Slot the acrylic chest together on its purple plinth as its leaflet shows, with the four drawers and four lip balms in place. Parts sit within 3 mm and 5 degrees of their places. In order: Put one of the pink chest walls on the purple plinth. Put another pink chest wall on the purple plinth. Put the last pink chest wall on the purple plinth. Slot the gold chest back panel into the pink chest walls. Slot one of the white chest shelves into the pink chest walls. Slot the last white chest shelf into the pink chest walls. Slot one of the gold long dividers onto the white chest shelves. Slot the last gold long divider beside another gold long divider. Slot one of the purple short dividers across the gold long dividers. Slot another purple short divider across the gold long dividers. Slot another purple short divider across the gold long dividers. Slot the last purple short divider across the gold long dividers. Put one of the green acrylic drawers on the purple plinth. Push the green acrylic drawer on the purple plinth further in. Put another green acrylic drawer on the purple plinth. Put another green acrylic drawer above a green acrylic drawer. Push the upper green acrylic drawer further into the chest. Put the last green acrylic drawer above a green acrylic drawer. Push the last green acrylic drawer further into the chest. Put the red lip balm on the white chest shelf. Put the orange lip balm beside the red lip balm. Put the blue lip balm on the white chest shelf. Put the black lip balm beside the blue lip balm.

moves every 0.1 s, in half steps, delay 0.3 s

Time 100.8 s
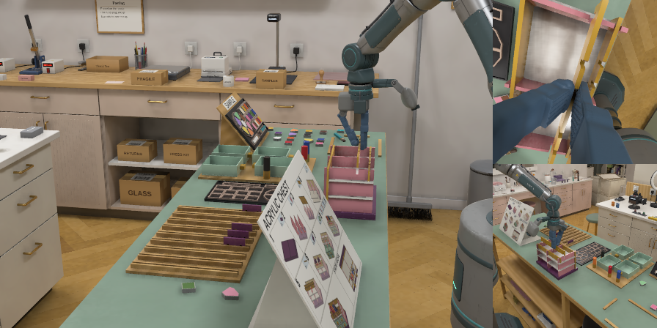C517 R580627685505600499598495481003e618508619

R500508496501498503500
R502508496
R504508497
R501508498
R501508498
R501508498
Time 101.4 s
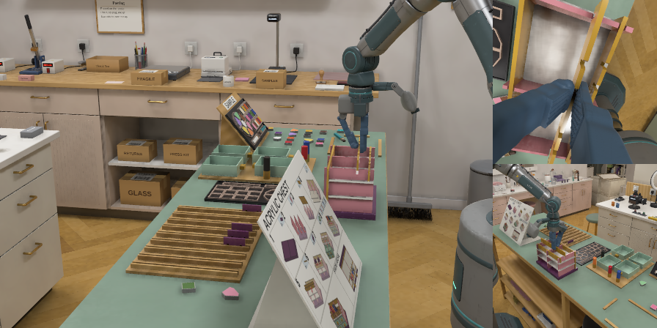C517 R580629685504600499598496481003e618509620

R502508496
R501508498
R501508498
R501508498
R502508496
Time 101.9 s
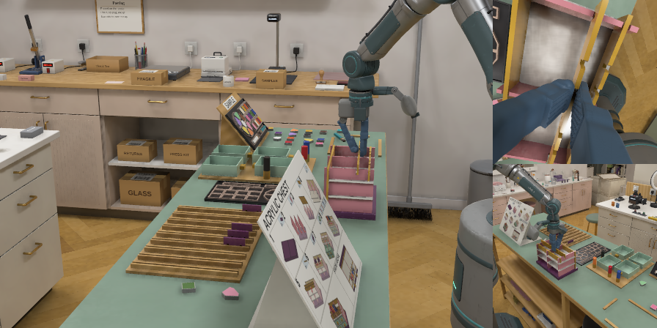C517 R580632685504600499598496481003e617510621

R502508496
R502508496
R502506496
hold
hold
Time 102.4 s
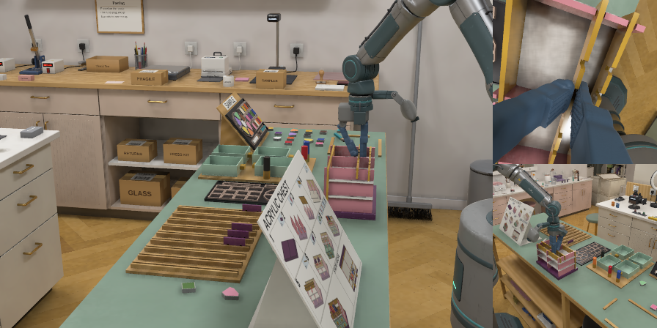C517 R579635685504600499598496481003e616511623

hold
R501498498500500500510
R501498498500500500506
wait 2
R501502498
hold
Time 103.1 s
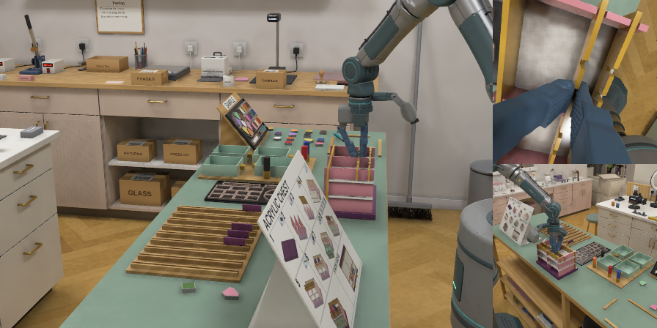C517 R580635685504600499598496481007e616511623

R504486497500500500500
R506464496
R499444488500508500540
R481434475500522500540
R461446461500538500540
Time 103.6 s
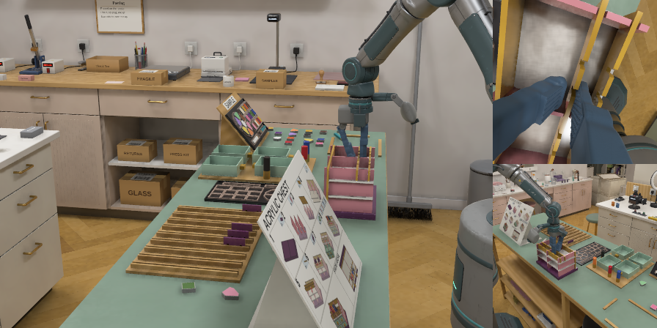C517 R580634685504600499598496481012e617510622

R448474451500550500540
R444500447500554500519
R442510446500556500500
R443510444501558503500
R443510442501558503500
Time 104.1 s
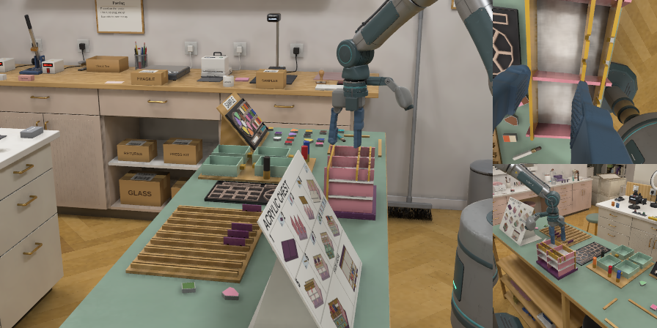C517 R572624677504600498589496454052e615506614

R443508442499558502500
R441508443499558502500
R441508443499558502500
R441510443499556502500
R443508444501556503500
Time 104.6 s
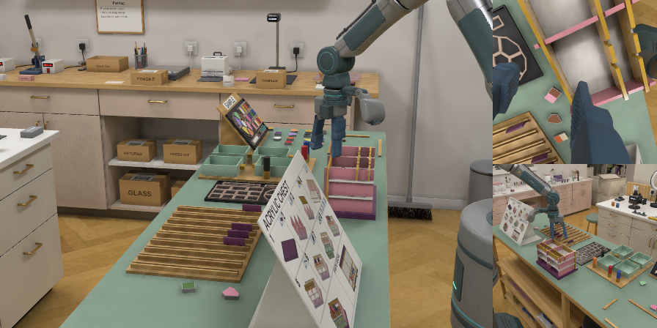C517 R555627663502600498550497413062e608507609

R443508444501558503500
R441508443501558503500
R441510443499558502500
R441510443499556502500
R443508444500556500500
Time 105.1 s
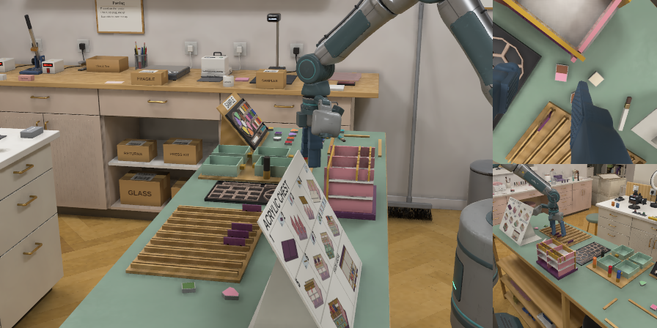C517 R541630650500600498506498400062e601509604

R443508444500558500500
R443508444500558500500
R443508444501558503500
R441508443501556503500
R441510443502556501500
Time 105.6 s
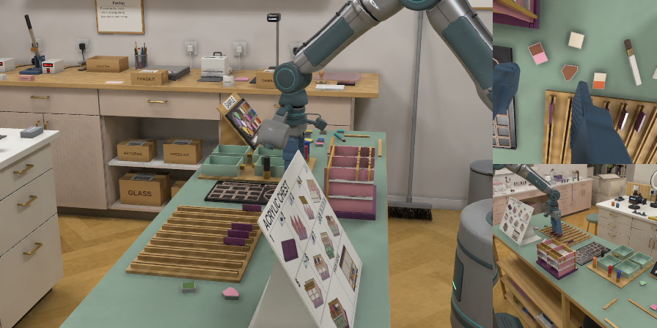C517 R525633636500600499456499410062e592513599

R440510445500558500500
R442510446500558500500
R442508446499558502500
R443508444501556503500
R443508444502558501500
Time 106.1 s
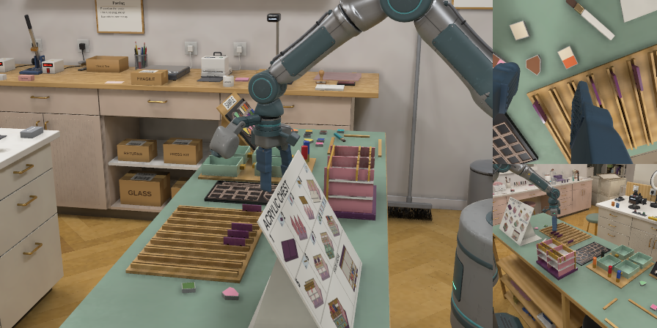C517 R509636623500600500417500444062e582519593

R443512444500558500500
R440522445500558500500
R447538453500552500500
R457556460501542503500
R473560474501528503500
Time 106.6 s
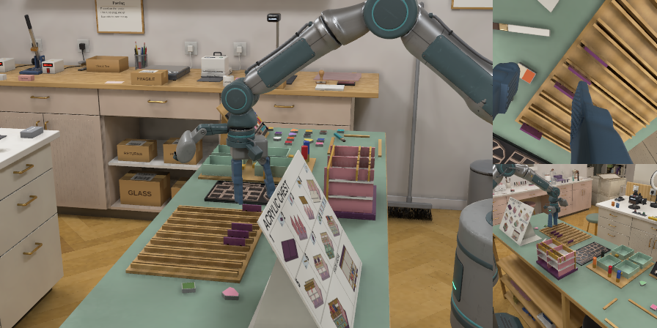C517 R494639609501600501400501492062e572528587

R486554487501514503500
R497536496
R503516499
hold
hold
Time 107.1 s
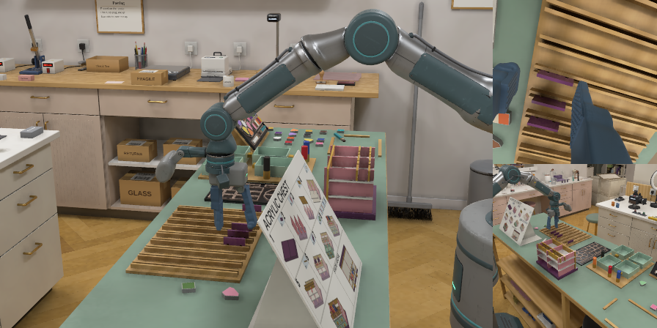C517 R485653601501600501402500520062e564538585

hold
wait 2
R503498504
R505498504
hold
hold
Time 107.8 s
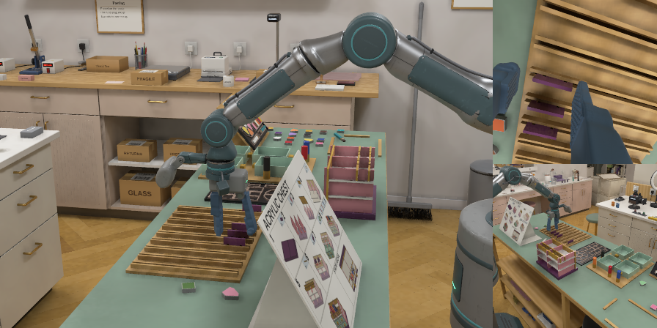C517 R485654601500600501402500519062e564538585

hold
R503512499
R504526500
R504532500
R506524501
R506512501
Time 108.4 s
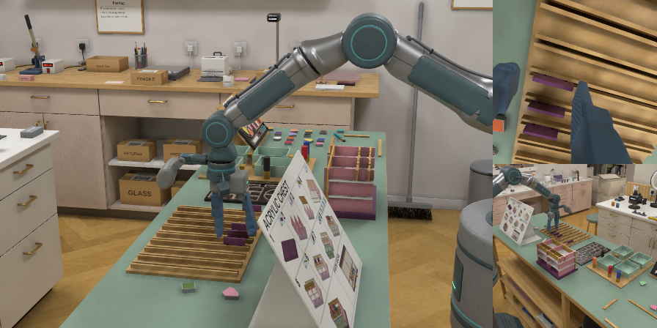C517 R486657602500600501402500519062e564539585

hold
hold
R502496501500500500460
R503498499500500500460
R503498499500500500460
hold
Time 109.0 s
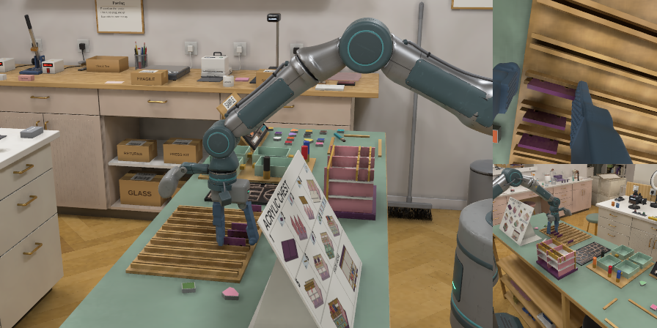C517 R486660602500600501402500519062e563541585

R502496501500500500490
R502496501500500500490
R502492501500500500490
R502470501
R505442503
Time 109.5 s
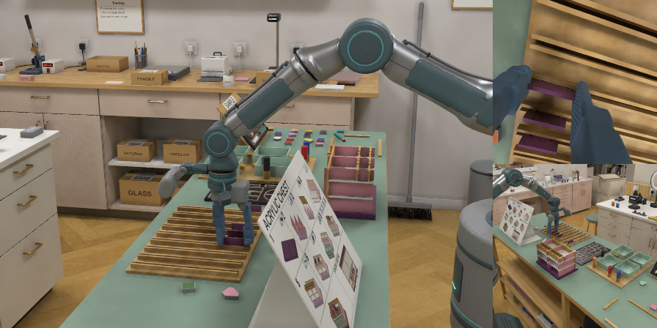C517 R486660602500600501402500519050e563541585

R520416518
R538408536
R558424559
R572446572
R579464582
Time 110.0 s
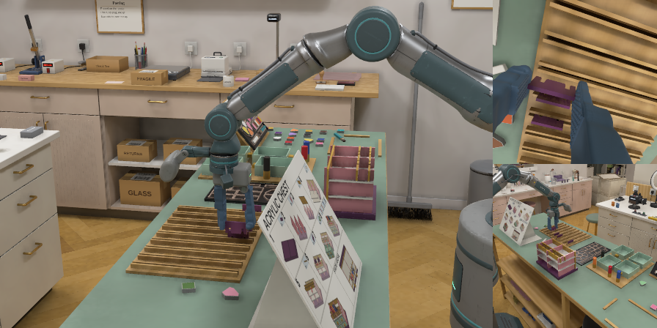C517 R489646605500600501402500519050e569531586

R582468583
R584470584
R582470583
R583470582
R583472582
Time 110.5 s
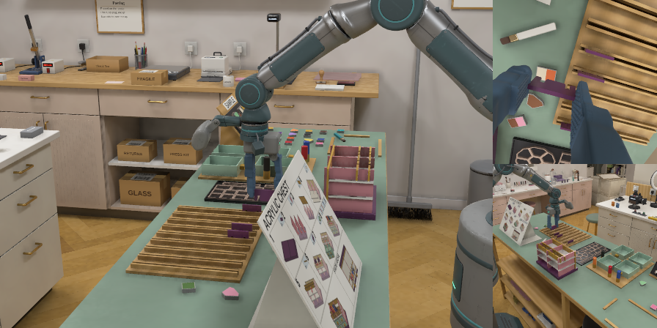C517 R511635627500600501402500519050e583518595

R583470582
R580470583
R580470583
R583470582498500499500
R583470582
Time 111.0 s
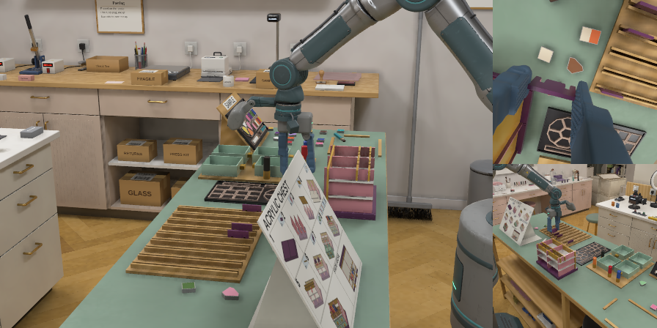C517 R530629646500600501402500519050e596511603

R581470581
R581472581
R581470581
R581468581
R581470581
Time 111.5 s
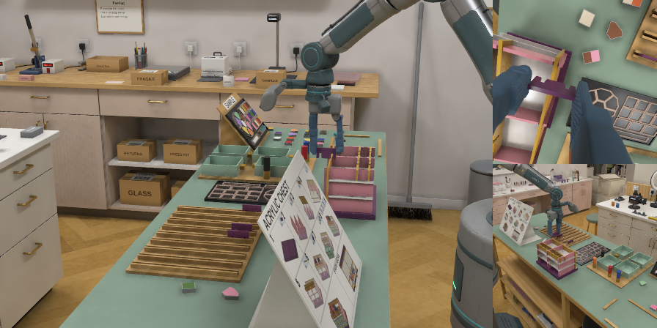C517 R551622667500600499402500519050e608507610

R581476581
R580484578
R567512565
R550538548
R528552525
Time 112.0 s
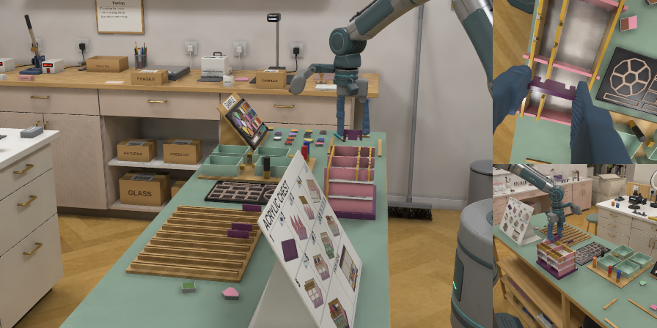C517 R571616688500600499402500519050e618507618

R511544510
R503526499
R502508496
hold
hold
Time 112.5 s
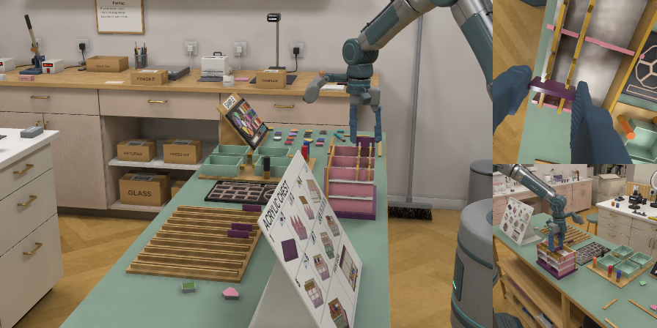C517 R578626696500600499402501519050e618512625

hold
hold
R500496496
hold
R500496496
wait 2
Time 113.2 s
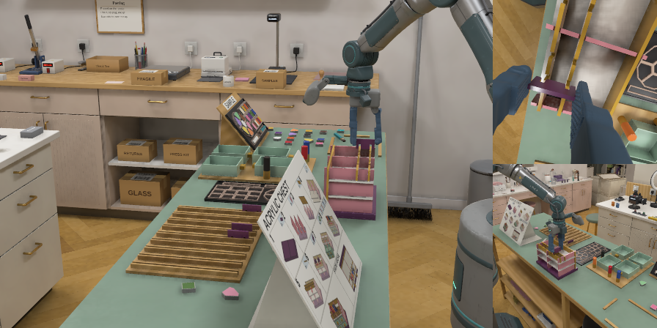C517 R578626695500600500402500519050e618512625

R502500496
R502504496503500499500
R501508498
R501508498
R501508498
R502508496
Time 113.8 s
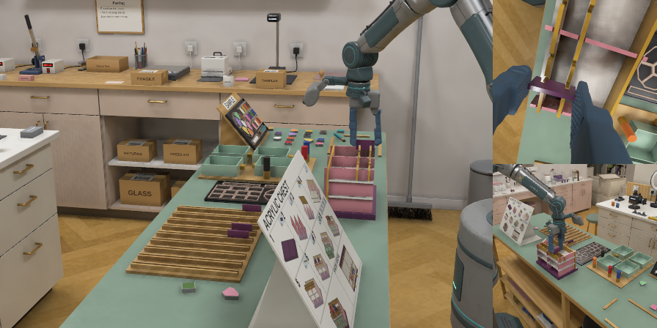C517 R578627695501600501402501519050e618512625

R502510496
R502510496
R501508498
R501508498
R502508496
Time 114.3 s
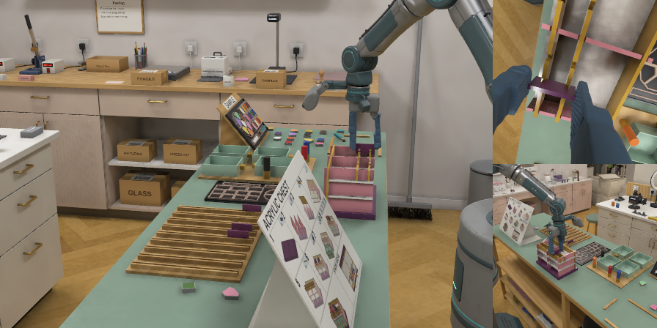C517 R578630695501600501402501519050e617513626

R502508496
R502508496
R501508498
R501508498
R501508498
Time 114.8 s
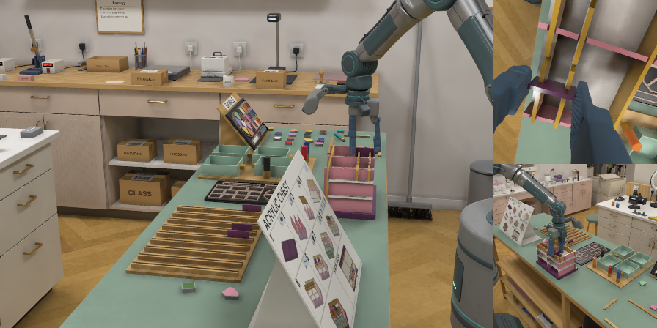C517 R578633695501600501402501519050e616514627

R502506496
R502502496
hold
hold
hold
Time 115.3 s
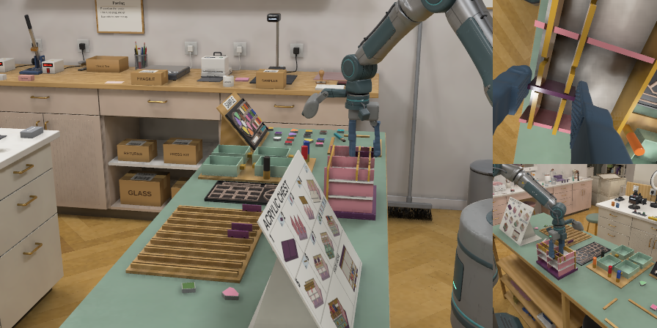C517 R578635695501600501402501519050e616515628

hold
R504500497
hold
hold
R501498498
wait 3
R502498496500500500510
R502498496500500500509
hold
R501496498
hold
R499482497
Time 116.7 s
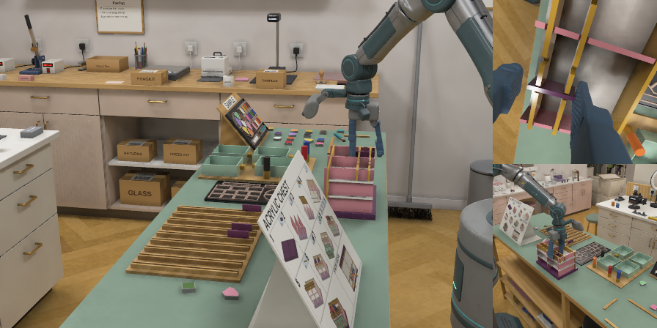C517 R578635695501600500402501519060e616515628

R497464496502500501503
R485444486
R470434470
R449450449
R432480432
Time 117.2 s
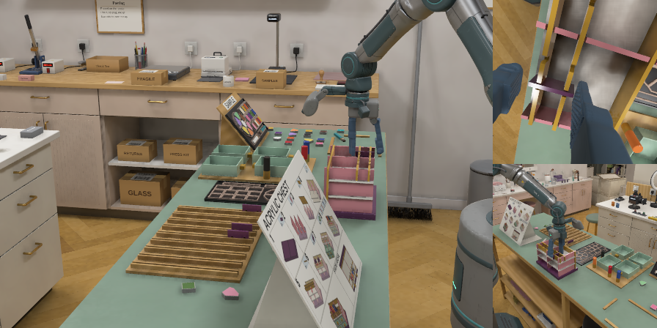C517 R578631695501600501402500519062e617512625

R422504423
R418508421
R419508419
R421508420
R421508420
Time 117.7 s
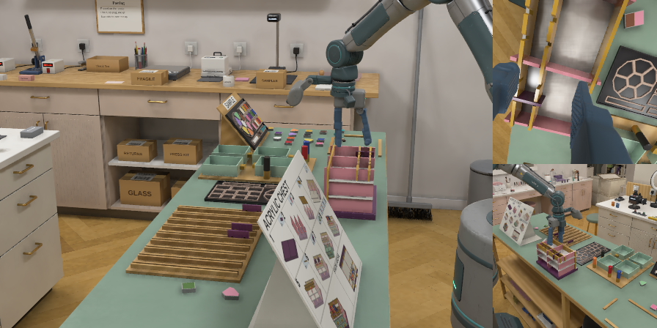C517 R561624681501600502402501519063e610509616

R418506421
R419508419497500501500
R419508419
R421508420
R421508420
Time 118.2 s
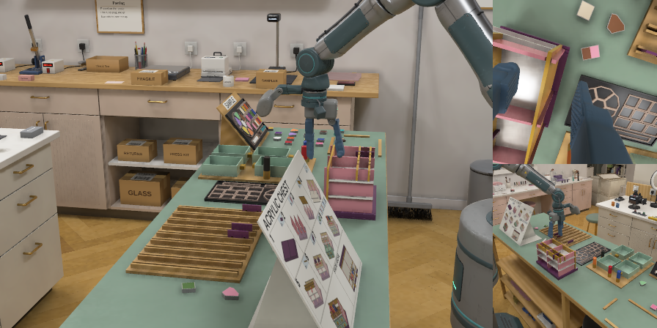C517 R540627661501600502402501519063e600511608

R421508420
R418508421
R418508421
R420510422
R421512420
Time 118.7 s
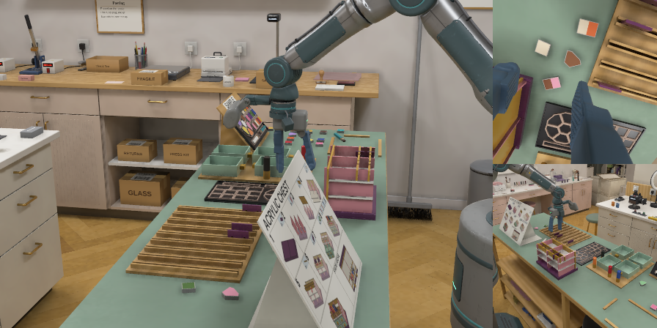C517 R519630641501600501402501519063e588516601

R422514423
R426530427
R433550435
R449568449
R467574467
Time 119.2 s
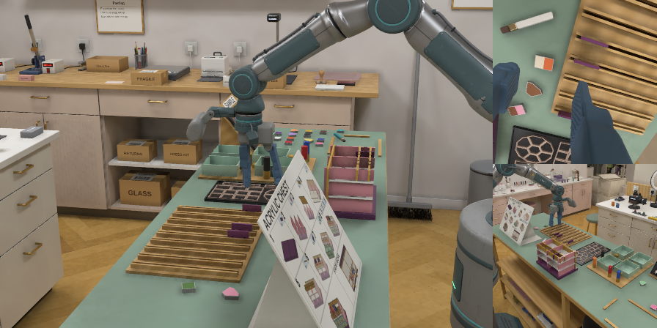C517 R498634622501600501402501519063e575526593

R485568484498502504500
R496556494
R501532498
R503512499
hold
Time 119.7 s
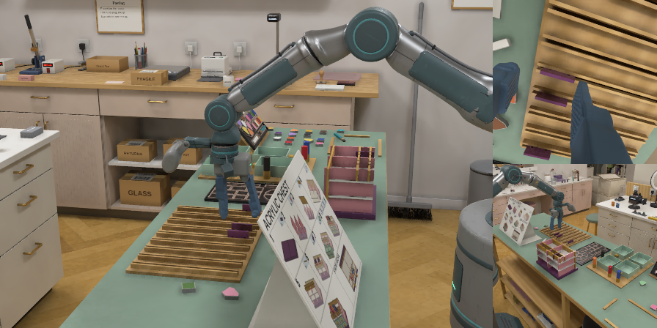C517 R487651612501600500402501520063e566538591

hold
hold
hold
R502498501
hold
